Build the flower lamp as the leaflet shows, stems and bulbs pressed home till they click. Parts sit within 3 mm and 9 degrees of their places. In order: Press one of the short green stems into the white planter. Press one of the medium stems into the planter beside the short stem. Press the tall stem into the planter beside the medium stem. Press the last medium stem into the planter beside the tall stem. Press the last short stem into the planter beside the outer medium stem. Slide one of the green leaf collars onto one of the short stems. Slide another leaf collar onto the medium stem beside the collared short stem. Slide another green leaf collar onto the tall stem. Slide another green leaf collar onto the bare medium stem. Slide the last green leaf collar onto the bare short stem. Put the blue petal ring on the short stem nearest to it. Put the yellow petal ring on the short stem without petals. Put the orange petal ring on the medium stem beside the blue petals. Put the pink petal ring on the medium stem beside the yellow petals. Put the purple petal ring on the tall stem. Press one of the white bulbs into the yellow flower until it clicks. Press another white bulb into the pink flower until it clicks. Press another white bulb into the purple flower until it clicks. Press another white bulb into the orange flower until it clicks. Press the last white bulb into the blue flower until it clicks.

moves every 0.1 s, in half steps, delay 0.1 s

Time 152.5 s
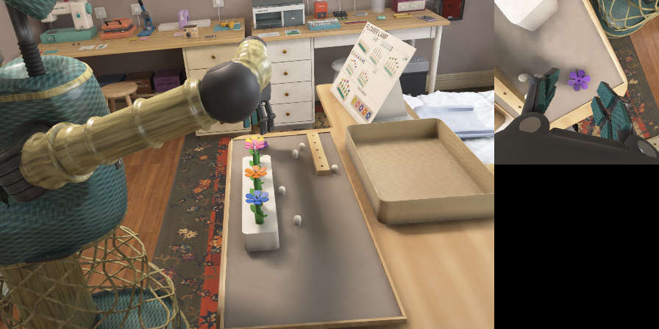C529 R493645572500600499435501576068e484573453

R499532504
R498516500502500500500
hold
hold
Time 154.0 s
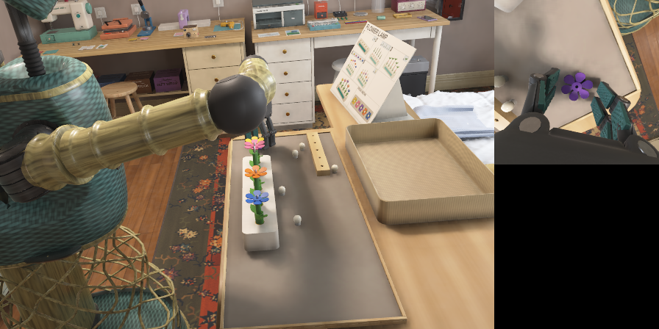C529 R493658573500600500434500575068e486580455

hold
hold
R500498500500500500460
R500498500500500500460
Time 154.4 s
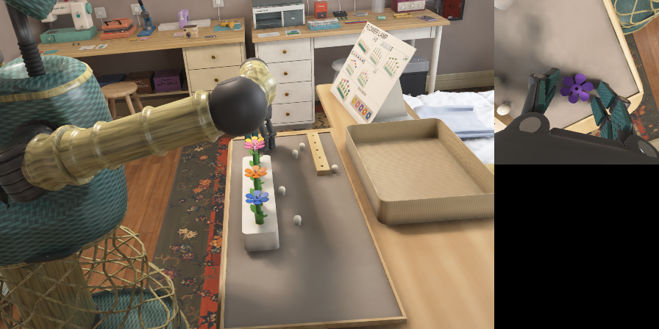C529 R493659573500600500434500575068e486581455

R500500500500500500460
R500500500500500500490
R500500500500500500490
R500500500500500500490
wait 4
R500468500500502500500
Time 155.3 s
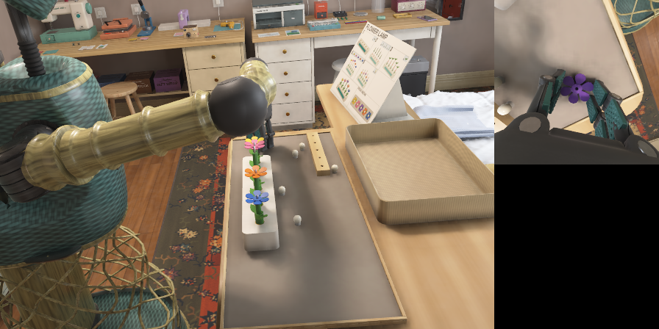C529 R493659573500600500434500575051e486581455

R498434498
R498410486500504500500
R498404471500506500500e481458467
R498410447500506500500
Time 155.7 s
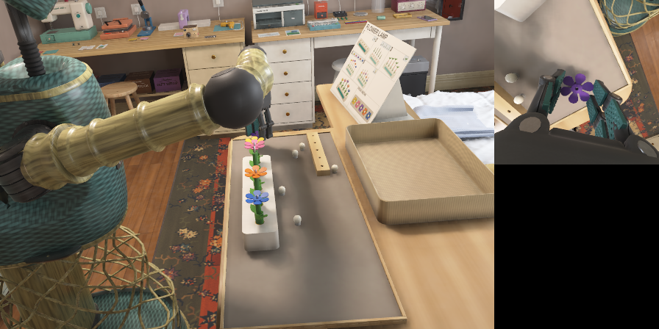C529 R493647572500600500435500576051e484575453

R498424427498506500500
R496442412500506502500
R497456402500506502500
R498464398498506502500
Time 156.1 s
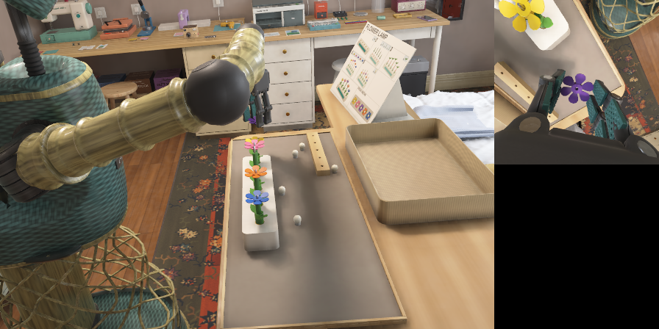C529 R492631557501600501438500579051e478567438

R496464396498506502500
R494464398498506502500
R496466396500506500500
R498466396498506500500
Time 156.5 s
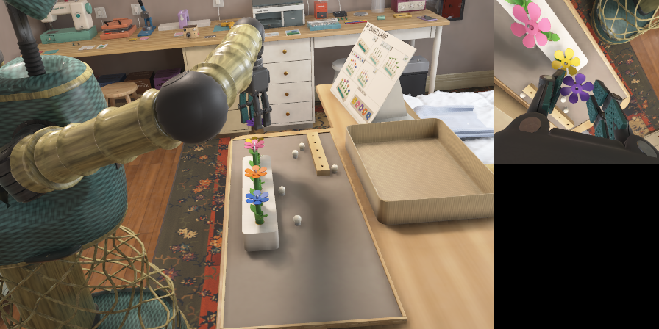C529 R492623535500600500442500582051e469565417

R496466398498504502500e448508417
R495466402498504502500e448512421
R497470404500504502500
R498476413500504502500
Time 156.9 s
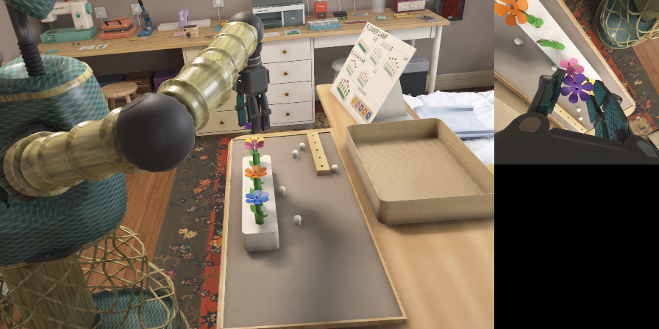C529 R491615513500600501445500584051e458567398

R498484427498504500500
R499494441
R499502455498502502500
R498510471
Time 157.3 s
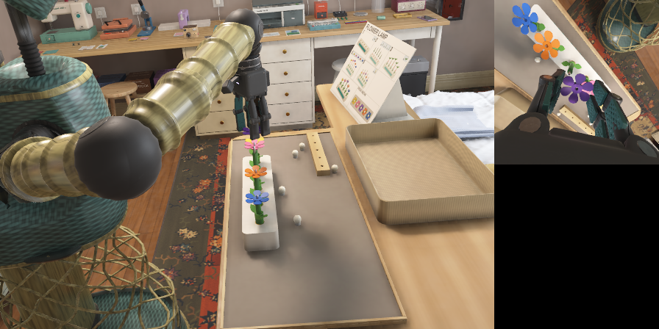C529 R491611496501600501447500585051e448569385

R500512488500502500500
R500508498
hold
hold
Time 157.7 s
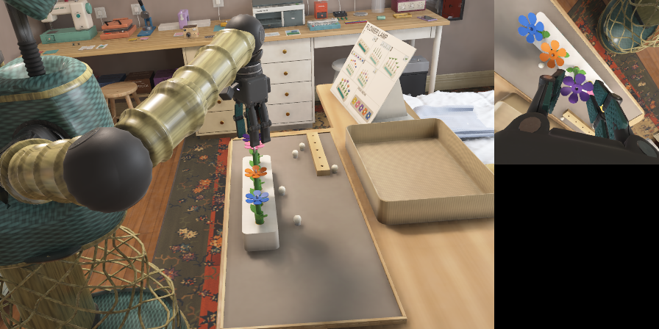C529 R491613492500600500449500586051e446571382

hold
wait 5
R500506500496500497500
R500514498492500497500
R500522500
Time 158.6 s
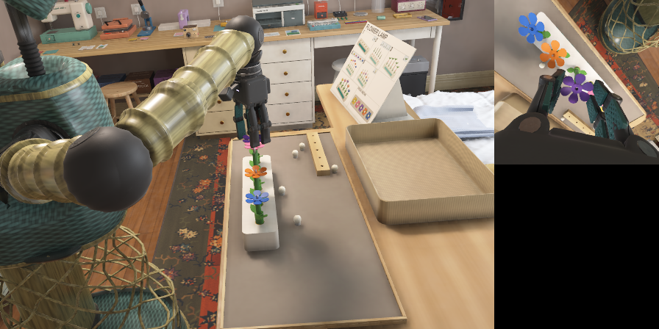C529 R491614492501600499449502586051e446571382

R500522502
R500514500
hold
hold
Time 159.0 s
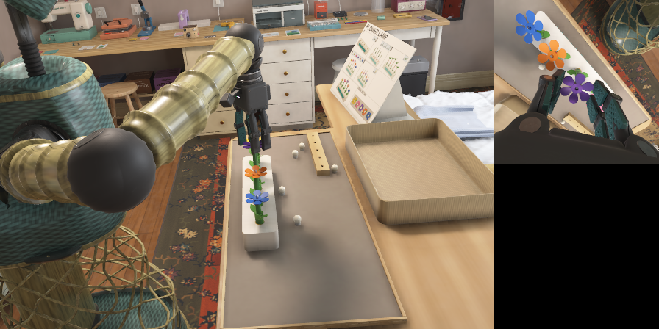C529 R491618492501600497449503586051e446571383

R500512500
R500520500
R500516500
hold
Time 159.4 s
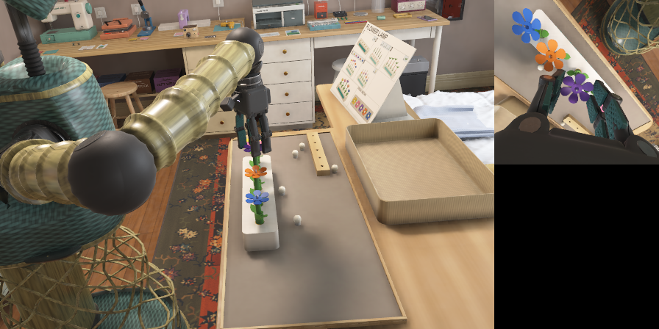C529 R491621492501600497449503586051e447572382

hold
R500500502500500500511
hold
hold
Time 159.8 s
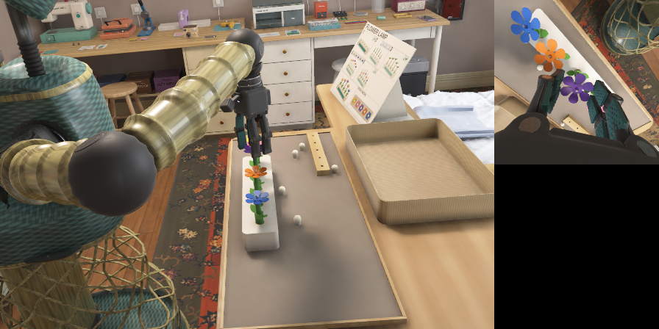C529 R491621492502600497449503586060e447572382

hold
hold
R500500500
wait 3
R501470506500504500497
R506444515500510500492
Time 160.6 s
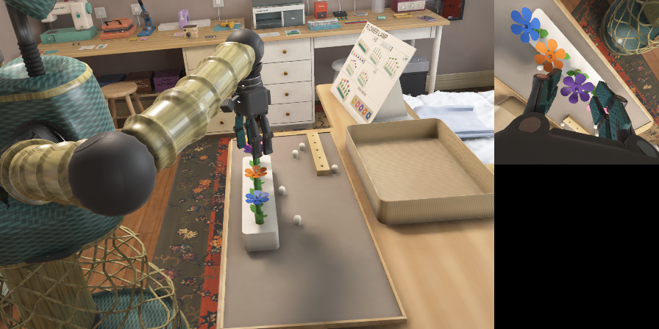C529 R491620492501600497449503586062e447572382

R517450545500516500500e526470541
R531476574500520500497e549476562
R541512586500520500500
R539536587502518500497
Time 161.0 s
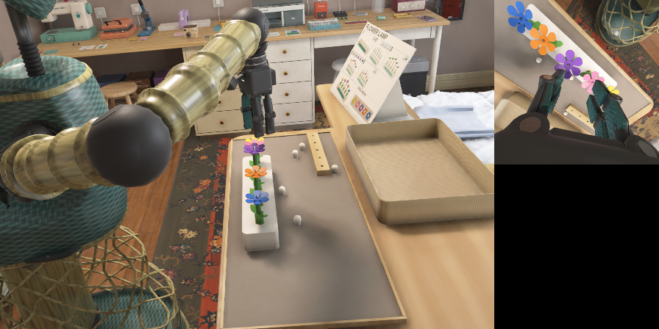C529 R496612503501600498460503592051e452567391

R535546585502516498500
R537550585502516498497
R537550587502516498500
R537550585502516498497
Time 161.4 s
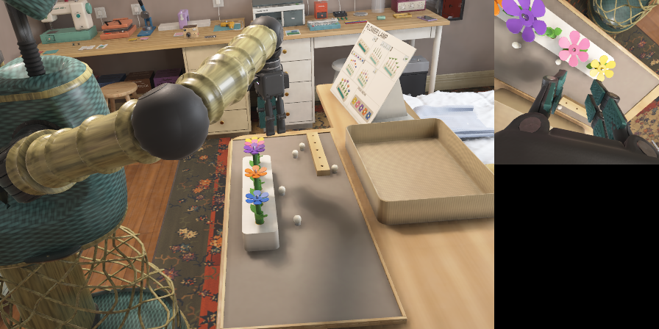C529 R504622522500600498472502596045e464566407

R537550585502516500500
R537552585502516500497
R537552585502516498500
R537550585502516498497
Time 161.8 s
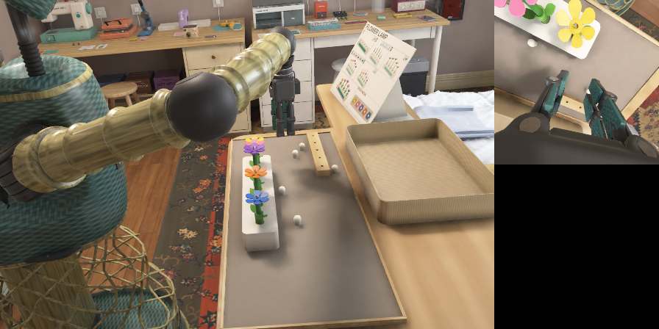C529 R512633540499600499484501599039e474568425

R535548583502512498500
R534552578502510498500
R528548565500510498500
R522542552500510498496
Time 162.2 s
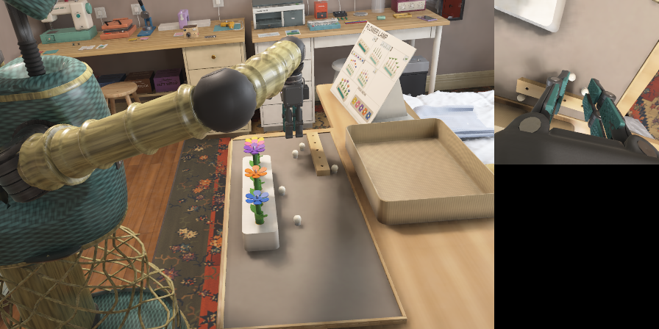C529 R519643558499600499493501600036e482572443

R515534533502508498500e514526529
R507526517502506498500
R503516507
hold
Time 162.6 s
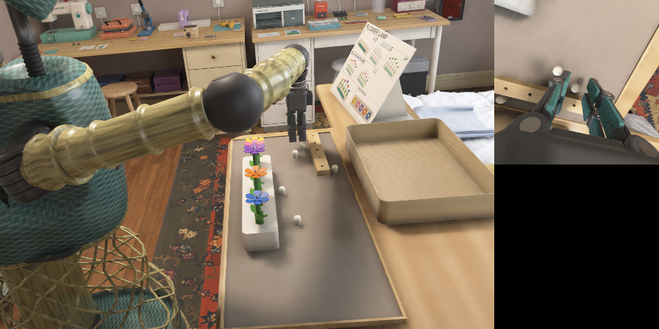C529 R522650564500600500498500600032e485577451

hold
hold
hold
hold
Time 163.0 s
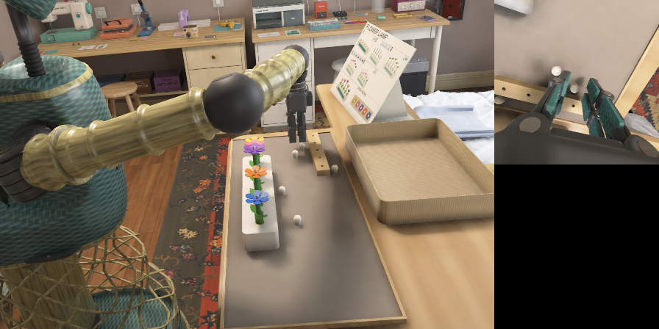C529 R522650564500600500498500600032e485577451

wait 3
R500512500
R500526500
R500536500
R500536502
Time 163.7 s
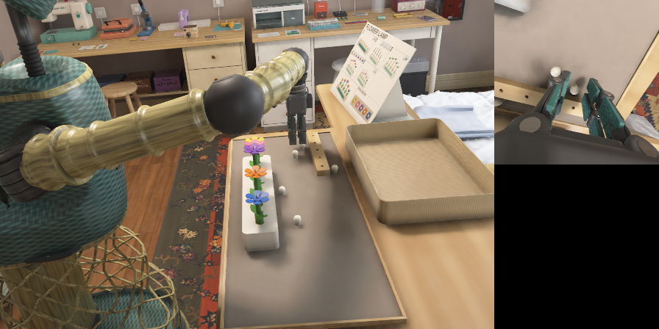C529 R522653564500600500498500600032e485579451

R500526502
R500512500
hold
hold
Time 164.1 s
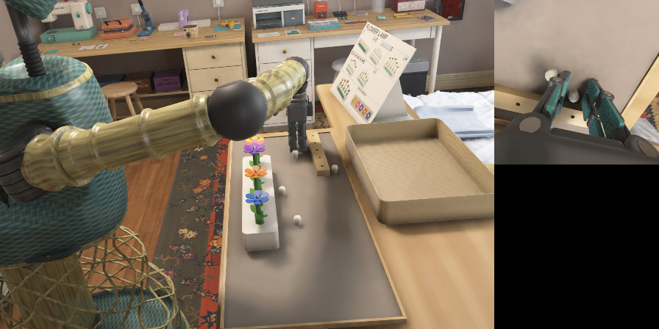C529 R522659564500600500498500600032e486581451

R500500502500502500468
hold
R500500500500500500500
hold
